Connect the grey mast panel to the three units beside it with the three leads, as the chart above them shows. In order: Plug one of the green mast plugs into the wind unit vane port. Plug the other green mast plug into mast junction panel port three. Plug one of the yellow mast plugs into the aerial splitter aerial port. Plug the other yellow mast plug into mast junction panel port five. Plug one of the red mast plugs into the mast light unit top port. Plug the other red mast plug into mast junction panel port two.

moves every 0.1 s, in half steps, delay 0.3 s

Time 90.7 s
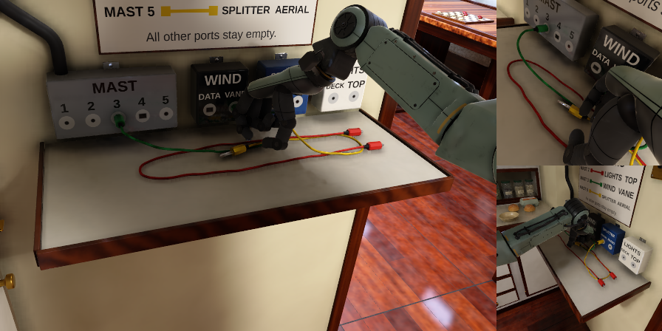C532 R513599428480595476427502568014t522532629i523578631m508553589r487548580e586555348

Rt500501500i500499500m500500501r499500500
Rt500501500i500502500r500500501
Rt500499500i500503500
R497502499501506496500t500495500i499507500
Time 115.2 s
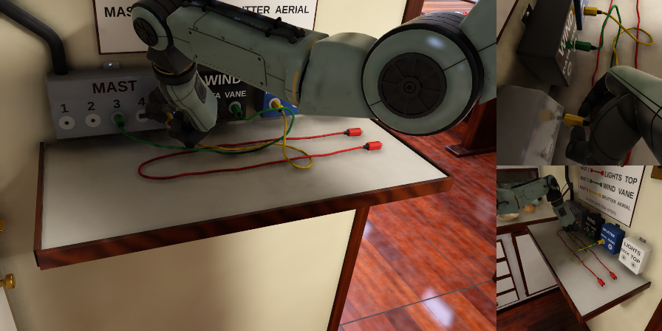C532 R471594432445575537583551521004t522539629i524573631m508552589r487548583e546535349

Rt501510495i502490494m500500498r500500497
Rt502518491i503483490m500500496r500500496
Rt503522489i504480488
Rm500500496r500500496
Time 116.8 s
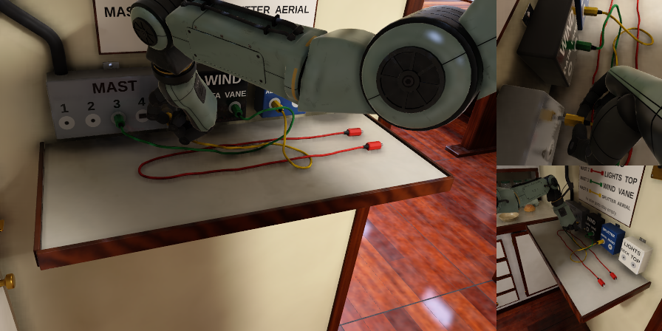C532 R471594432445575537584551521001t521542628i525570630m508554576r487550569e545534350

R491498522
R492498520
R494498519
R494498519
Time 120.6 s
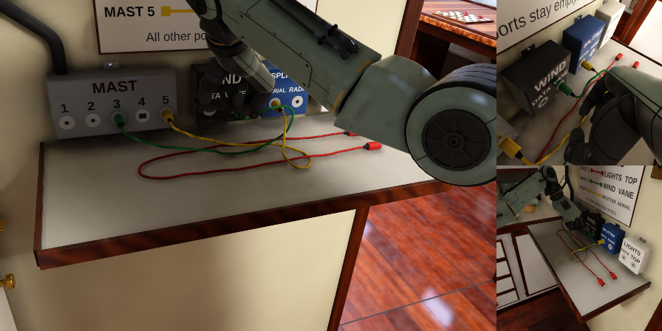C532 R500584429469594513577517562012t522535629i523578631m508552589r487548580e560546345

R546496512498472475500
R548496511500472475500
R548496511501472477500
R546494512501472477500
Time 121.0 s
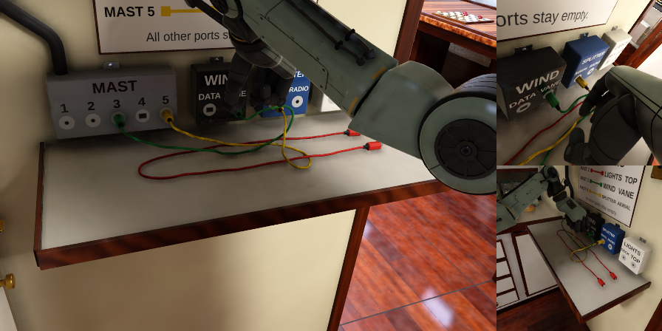C532 R509583431483598507565506575012t522535629i523578631m508552589r487548580e564549345

R548496511500474475500
R546496512500474475500
R546498510498472475500
R548496511498472475500
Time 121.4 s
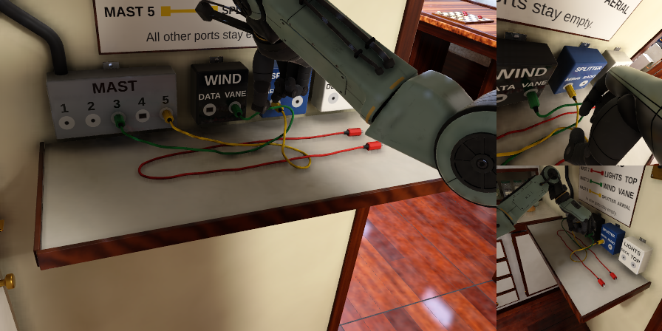C532 R521582434501600505547495588012t522535629i523578631m508552589r487548580e568551343

R548496511500472475500
R548502511500472475500
R549506515500472475500
R553516520498472475500
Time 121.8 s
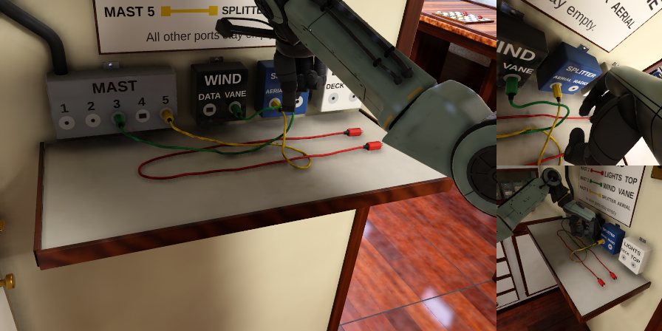C532 R534581437521598506523489597012t522535629i523578631m508552589r487548580e574554341

R557522525499472477500
R560532528501472477500
R563536529501472477500
R563540529500472475500
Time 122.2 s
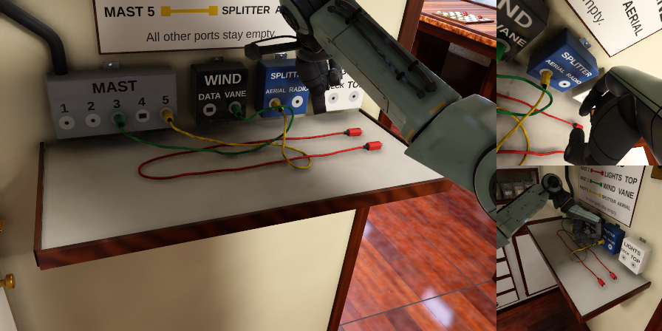C532 R546584441537592511499488599012t522535629i523578631m508552589r487548580e580557339

R561538530501472477500
R556536528499474479500
R548532524500478481500
R534520518502486487500
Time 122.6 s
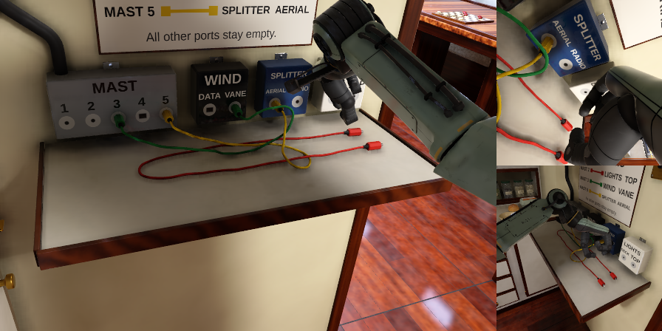C532 R559591447549585519478491597012t522535629i523578631m508552589r487548580e587559336

R520512510502492493500
hold
R502502499500498500500
R500500500
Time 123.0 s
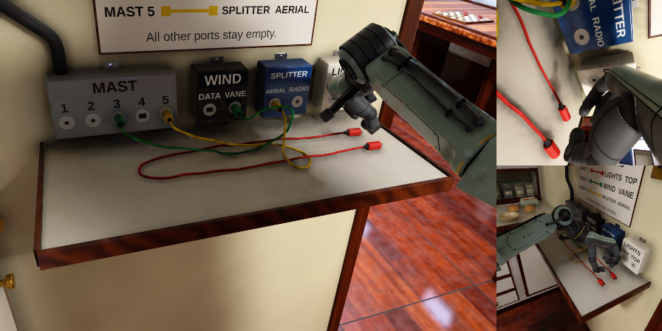C532 R569597453556578526463495593012t522535629i523578631m508552589r487548580e590560335

hold
hold
R497504505500498500500
R494508513500496500500
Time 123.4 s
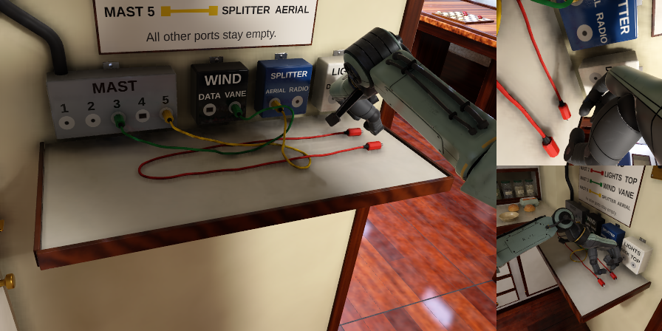C532 R569597453556578527462495593012t522535629i523578631m508552589r487548580e591561334

R491516522500494500500
R489522529501492502500
R491526524501492502500
R496528514500494500500
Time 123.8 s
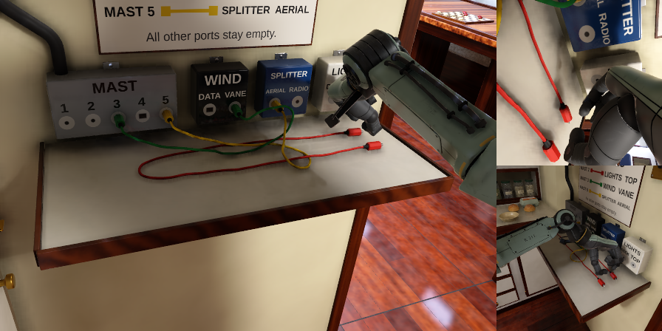C532 R568599455555578528460495591012t522535629i523578631m508552589r487548580e590560336

R497526505
R498520501
R500514500
R500510500
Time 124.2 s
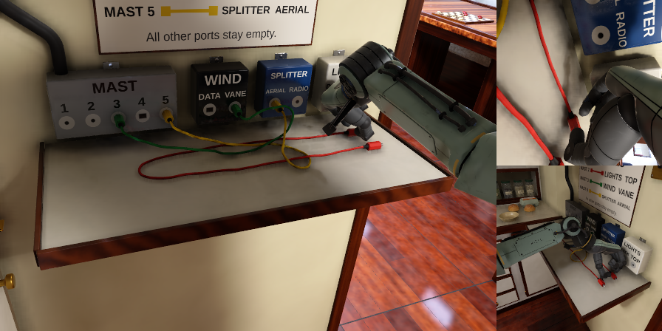C532 R567605459554578530456495590012t522535629i523578631m508552589r487548580e590559339

hold
hold
hold
Rt501500501i500498500
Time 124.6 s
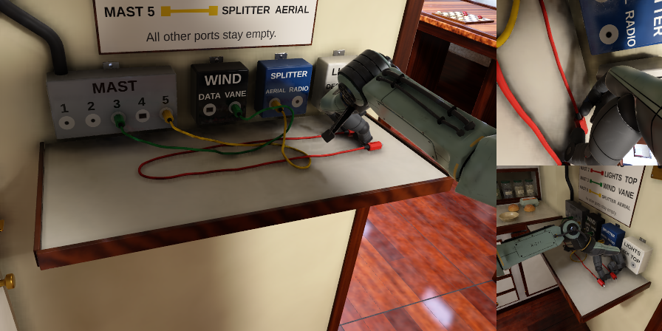C532 R567607459554578531456495590011t521535628i523578631m508552589r487548580e590559338

Rt501504501i501495500
hold
Ri501495500
Rt501502500i500495500
Rt501502500i500495500
R502506499t501498500i500499500
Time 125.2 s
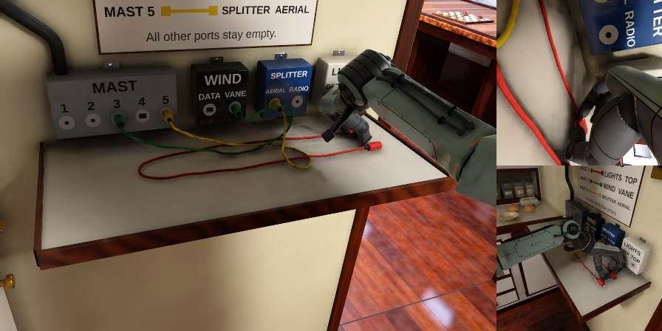C532 R566606459554579531456495590006t521538629i524574631m508552589r487548580e590559338

Rt501504497i501495497m500500498r500500498
Rt502511494i502489493m500499496r500500496
Rt502516492i503485491
R502504499500500500500i503487493m500500496r500500496
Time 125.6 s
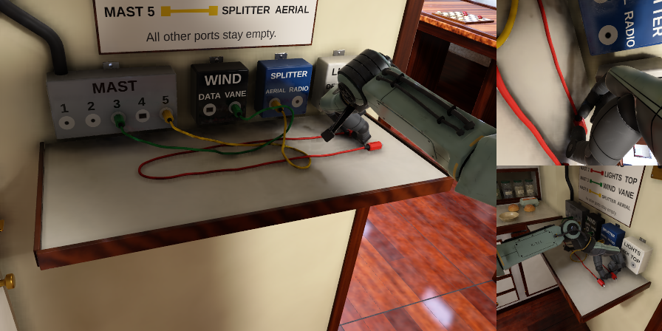C532 R566607459554579531456495590005t522538628i524571630m508552589r487548580e589559339

Rt503516493i503485493m500500496r500500497
Rm500500496r500500497
R499502498t503516493m500500496r500501497
R499500498i501485492m500500496r500501497
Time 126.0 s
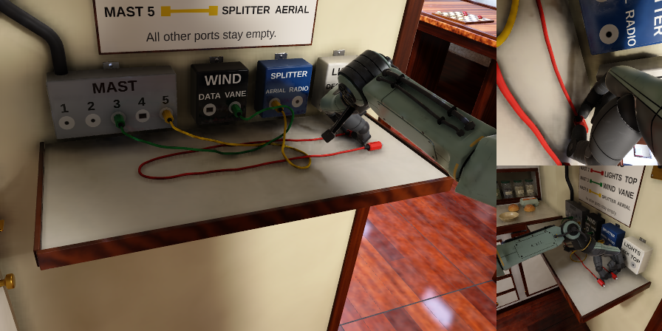C532 R567607459553579531456494590002t521540627i526570629m508552584r487548574e590559338

R501492497
R501482497t503516492m500501497r500501497
R500472500499494498500t503512494i500488494m500501497r500501497
R501472502499488498500t502508497i499492497r500501497
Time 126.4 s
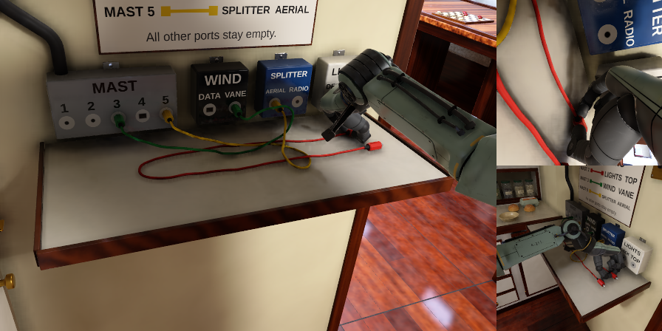C532 R567606459554579531456495590002t522540628i527569630m508552579r487549571e590559338

R504478501499480496500t502507497i499494497m500501498r500501498
R504486501498472494500t502508496i500493496r499502499
R505492503496468493500
R506494504496468493500t502510495i501491496r500501500
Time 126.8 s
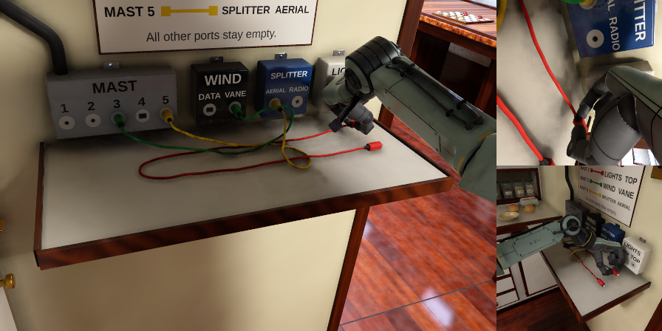C532 R567600459552578535448496585003t522539629i525569630m508553576r487551567e591560337

R506494504497466492500t502512494i502490495
R505496503497466492500t502514493i502488494
R507494502497466492500t503515493i503486493
R508494504496464493500t503517492i503485492
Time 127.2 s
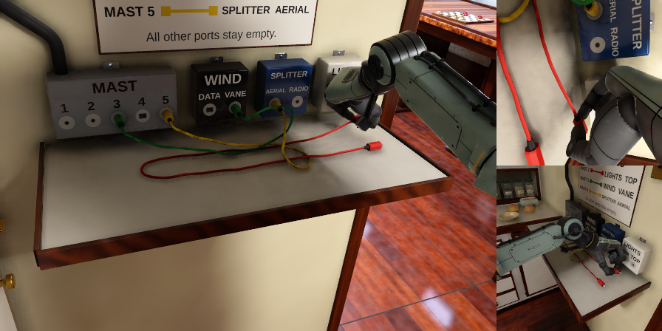C532 R568599461546576546428502569003t522539628i524569630m508554575r486552567e594561336

R506494504496466493500t503517491
R506494504498466494500t503519491i502484491
R508494504496466495500
R508494504496466493500
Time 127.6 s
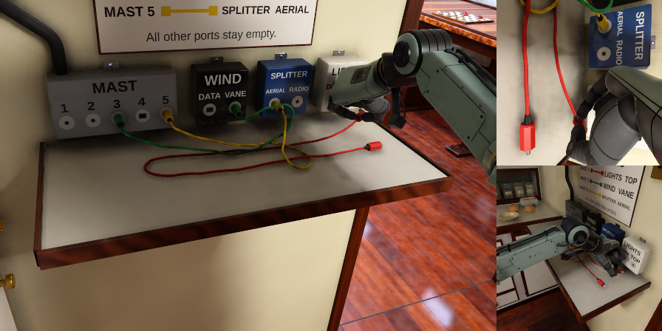C532 R568597462537575555413508548003t522539629i525569630m508554575r486552567e597561337

R506494506497464492500
R506494506497464492500
R508494504496466493500
R508494504496466493500
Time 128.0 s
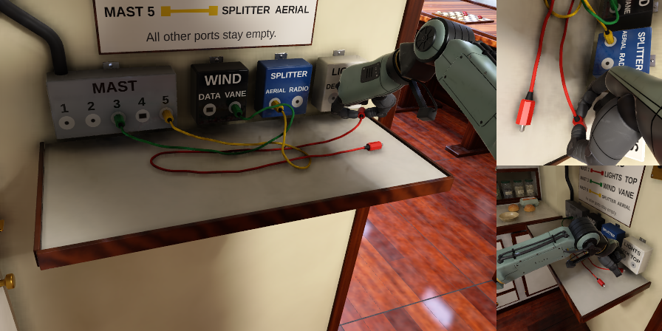C532 R569596463525574562404513523002t522540629i527569631m508554575r486552567e599559341

R508494506496466493500
R506494506496466493500
R506494506496466493500
R506494506496466493500
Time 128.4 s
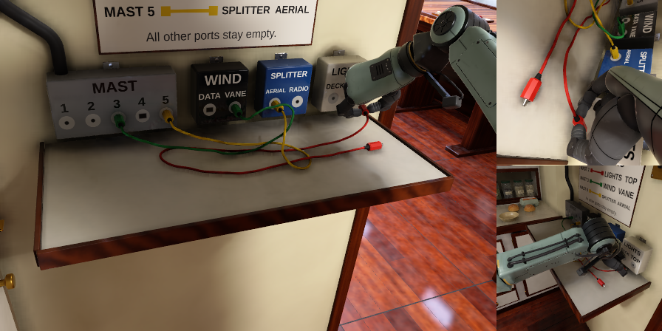C532 R570594464510575566402520493002t522540629i527569631m508554575r486552567e601557347

R506494506497470492500
R506496504497474492500
R503496503496482495500t504516492i500484491
R503496501497490499500t503511494i499488494m500501500
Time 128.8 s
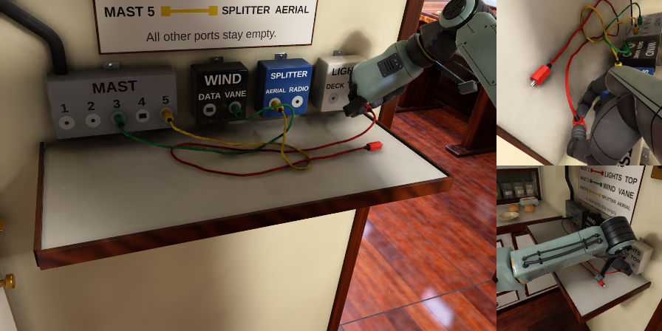C532 R571593465498576565408525469002t522541629i527569631m508554575r486552567e602553356

R502500499t503509496i497491495
Rt503508497i496492496
R500498500499500498500i501493496
Rt502510496i501493497
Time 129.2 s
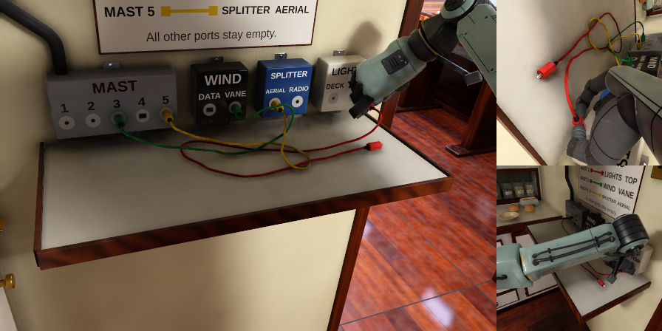C532 R572593466494577564411525462004t523539629i524569631m508555575r486552567e603551359

hold
R499500503
R496500506500498500500
R491500511498496501500
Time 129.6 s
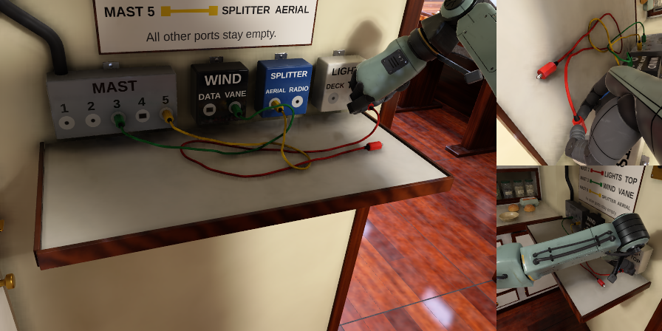C532 R572593466495577564411526462004t523539629i524569631m508555575r486552567e603551359

R489502518498496501500
R488502521
R490500520
R494498515
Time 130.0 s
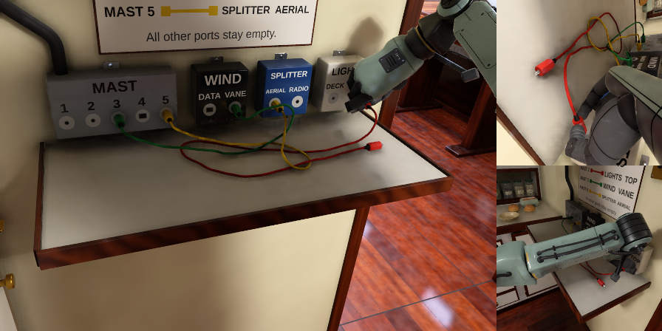C532 R570593468493577563412526460004t523539629i524569631m508555575r486552567e602548363

R497498510
R497500505
R497500505t501511494i502491495
Rt501513493i502489494
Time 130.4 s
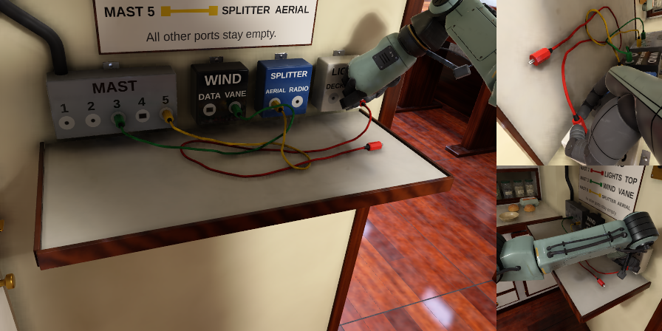C532 R569593471493577563412525459004t524539629i524569631m508555575r486552567e602546366

Rt501515493i502488494
Rt501516492i503486493
R499500503500498500500t502520489i504483490m500499501
R499500503508496504500t502522487i504481488
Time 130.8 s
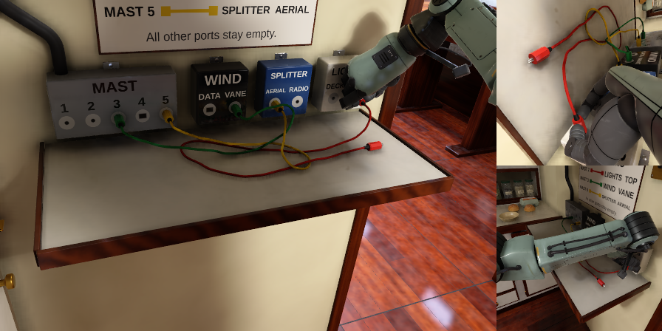C532 R568593472493577563412525460004t524539629i524569630m508555575r486552567e602546366

R498502501518494509500t502523487i503480488
R500500500523492511500
R500498500525490511500
R500498500523490511500
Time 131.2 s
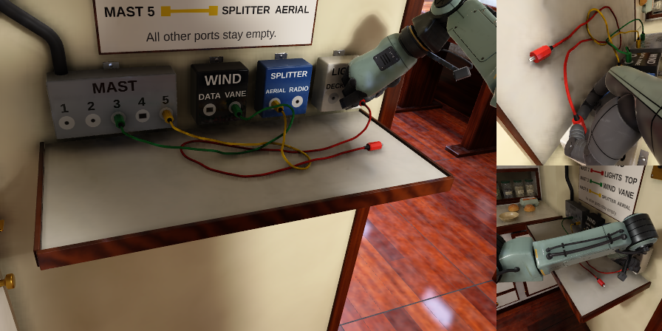C532 R568593472489573567412525459003t524539629i524569630m508554576r486552567e603548364

R498496501520492510500
R497494503513496506500
hold
R496496506492502496500
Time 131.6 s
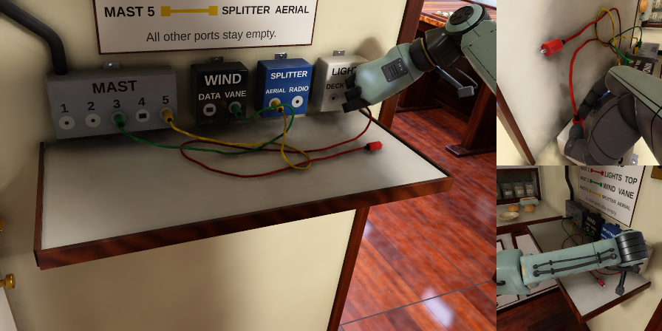C532 R568593472479560577413525457003t525539629i525569631m508554576r486552567e605552358

R494496508485504492500
R495496510489504493500
R495498510
R495500510
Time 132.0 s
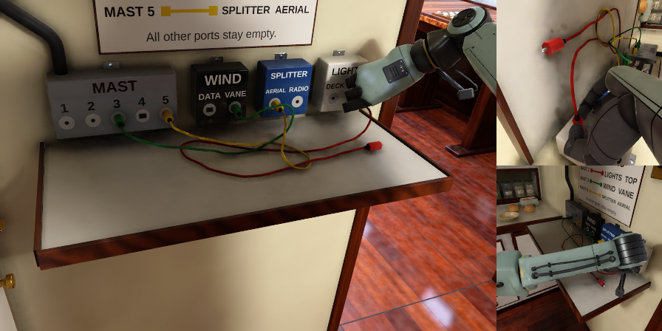C532 R568593472481563575413525457003t525539629i525569631m508554576r486552567e604550360

R494500513
R492500515
R493500517
R492502520t499523487
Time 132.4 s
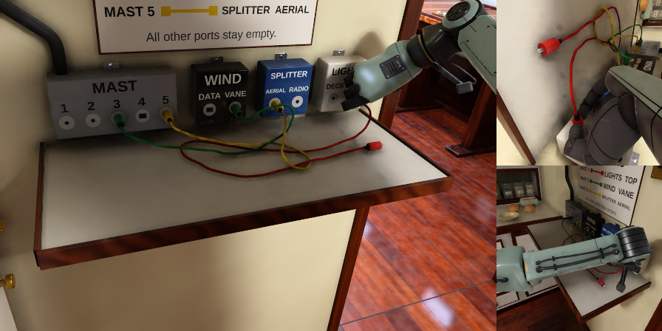C532 R568593473483565574413525458003t525539629i525569630m508554576r486552567e604550361

R492502520
R495502516
R493502517
hold
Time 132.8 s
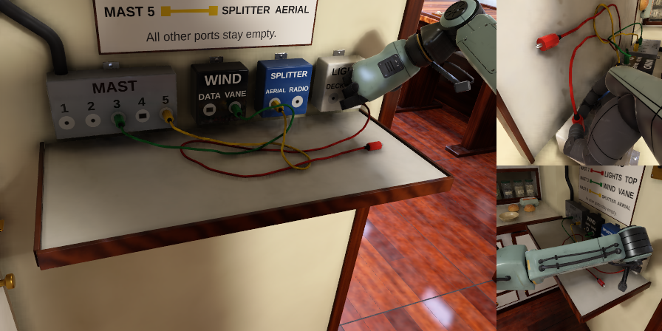C532 R568593474483565574413525458003t526539629i525569630m508554576r486552567e604549362

hold
R496502512
R497502505
R500502500500498500500
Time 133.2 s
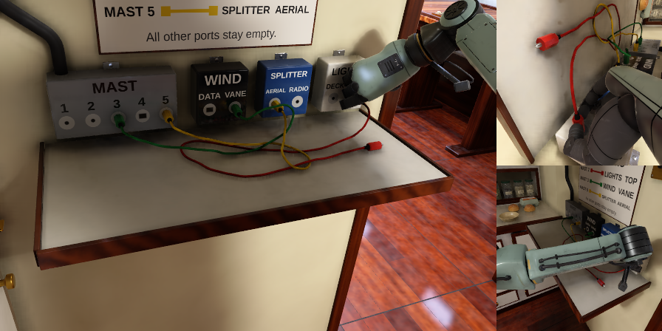C532 R568592474483565574413525458003t526539629i525569631m508554576r486552567e604549362

R503502495
hold
Rt501523487i504479486
R499500496
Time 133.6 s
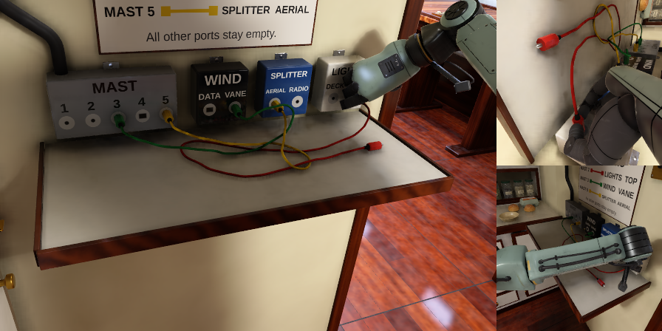C532 R568592474483565574413525458003t524540629i525569631m508554576r486552567e604549361

hold
Rt501518491i503484490
R499500498t500506497i501494497
R498500501t500499500i499500500
R499500498i499501500
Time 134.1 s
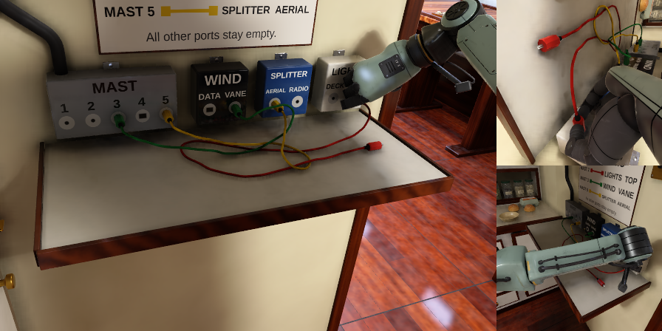C532 R568593474483565574413525457003t524540629i525569631m508554576r486552567e604549361

R501498496t500499500i499501500
R502498493t500499500i500501500
R504498488t500497499i499503499
R506494479500502500500t500493500i499509499m500499504r500498503
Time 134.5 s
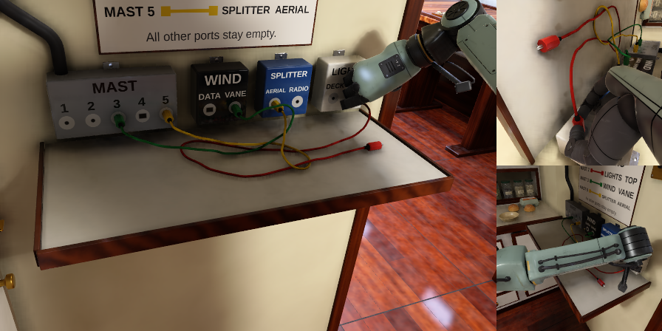C532 R568592473483565574413525457006t524538629i525571632m508554576r486552567e604550361

R507490472500504500500t499495500i499507499m500499508r500497507
R509490470501508502500t499499500m500498509r500497508
R507494472499516504500t499502500m500500507r500498508
R504500475498524507500t499503500i500499500m500500505r500499506
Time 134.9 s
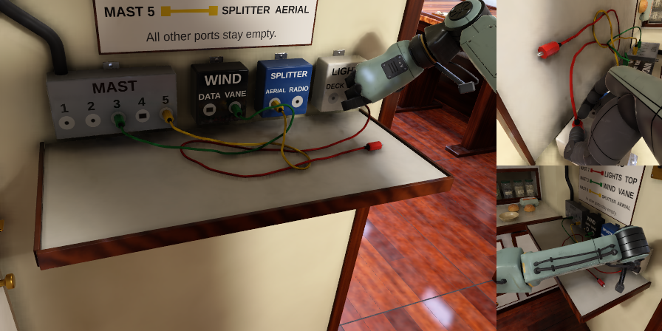C532 R569591470483565574413525458013t524533629i523576631m508553578r487551569e604552357

R501502478501530508500m499501504
R500504481501532508500
R498504482498534507500
R499504484498536507500
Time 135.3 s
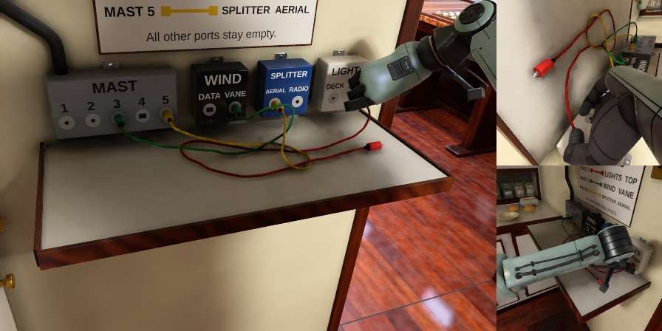C532 R571591463494565576406521474011t522535629i523578631m508552588r487548579e604557346

R499504484501534508500
R499504484501534508500
R501502483501534508500
R501502483501534508500
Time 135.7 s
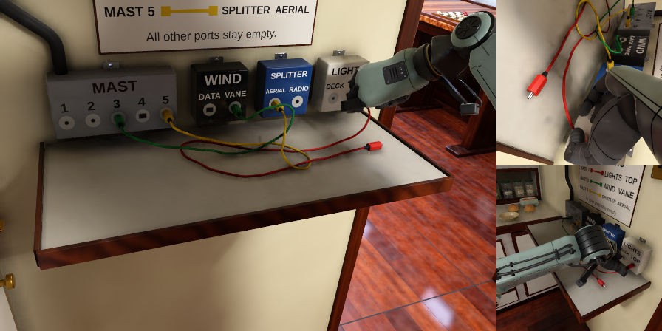C532 R571592460510566575401515500011t522535629i523578631m507553589r487548579e602561336

R499504484501534508500
R499504485500534506500
R499502485498536507500
R499502485499536509500
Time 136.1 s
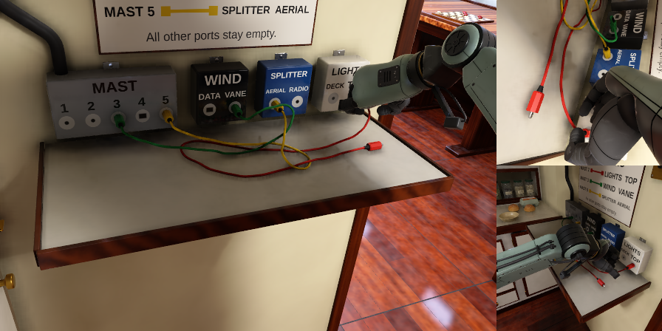C532 R572593456525567570404509526011t522535629i523578631m507553589r487548579e601563328

R501502485501534508500
R501504483500534506500
R499504485500534506500
R500502487499534509500
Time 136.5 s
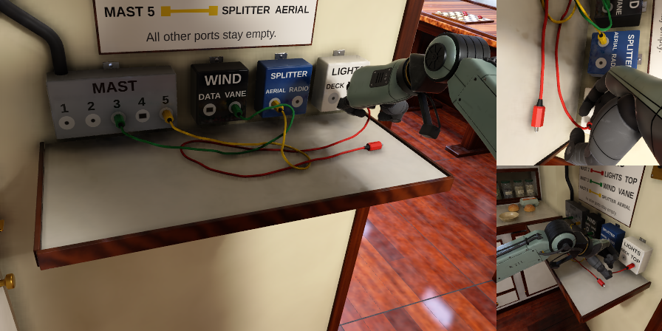C532 R573593453537570562412504548011t522535629i523578631m507553589r487548579e600564324

R501504485499534509500
R501502485501536508500
R502502487500536506500
R502502487498534507500
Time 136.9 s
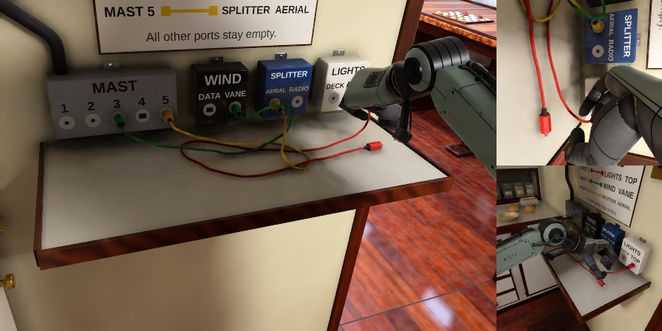C532 R573594449547573550428499569011t522535629i523578631m507553589r487548579e599564322

R500504487499534509500
R501502489500532506500
R501502489499526504500
R502502493499518504500
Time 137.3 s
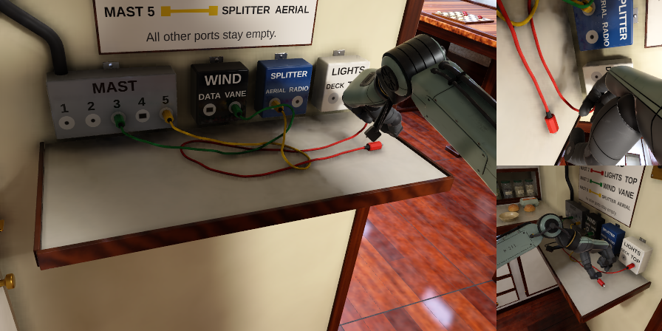C532 R574595445555576534452495588011t522535629i523578631m507553589r487548579e597564324

R501500496499512503500
hold
hold
hold
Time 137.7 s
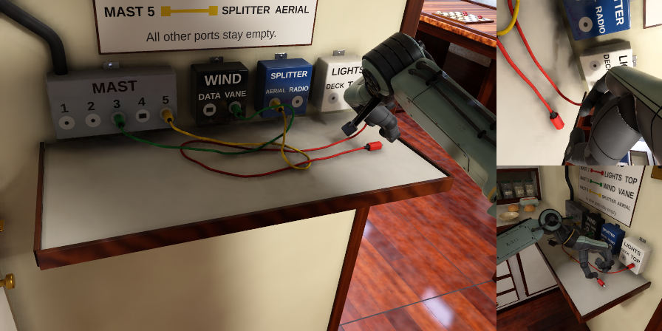C532 R574595443557578526465494594011t522535629i523578631m507553589r487548579e595563326

R504506492500498500500
R508514485500494500500
R508522480500492500500
R507526483499494503500
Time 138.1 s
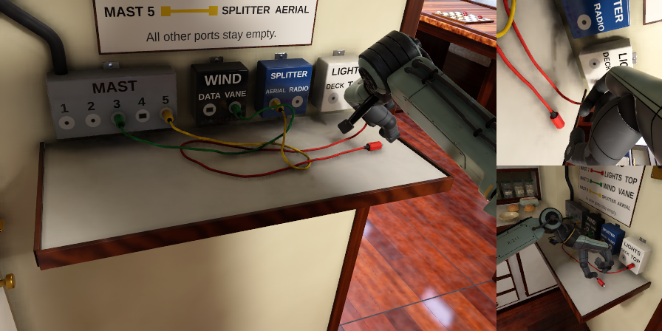C532 R574595442557578525466494594011t522535629i523578631m507553589r487548579e595563325

R502524499498496501500
R494518519
R490514527
R491512524
